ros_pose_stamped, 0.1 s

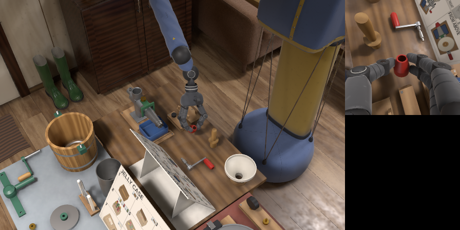R 733 -35 93, 34 44 -83, 89 -42 15, 25, tips 0 -26 176, 15 17 177, -15 25 177. Base. Camera 1585 859 1621, -41 -51 -76, -75 66 -3
pose: {position: {x: 0.7334, y: -0.0353, z: 0.0931}, orientation: {x: -0.797, y: -0.529, z: -0.277, w: 0.092}}
gripper: {position: 0.0251}
thumb: {thumb_x: 0.0000, thumb_y: -0.0265, thumb_z: 0.1758}
index: {index_x: 0.0152, index_y: 0.0171, index_z: 0.1774}
middle: {middle_x: -0.0152, middle_y: 0.0252, middle_z: 0.1774}
base: {forward: 0.0000, left: 0.0000, turn_left: 0.000}

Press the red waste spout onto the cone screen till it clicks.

pose: {position: {x: 0.7546, y: -0.0403, z: 0.1026}, orientation: {x: -0.801, y: -0.561, z: -0.204, w: 0.048}}
gripper: {position: 0.0103}
thumb: {thumb_x: 0.0000, thumb_y: 0.0022, thumb_z: 0.1638}
index: {index_x: 0.0152, index_y: -0.0058, index_z: 0.1675}
middle: {middle_x: -0.0152, middle_y: 0.0023, middle_z: 0.1693}
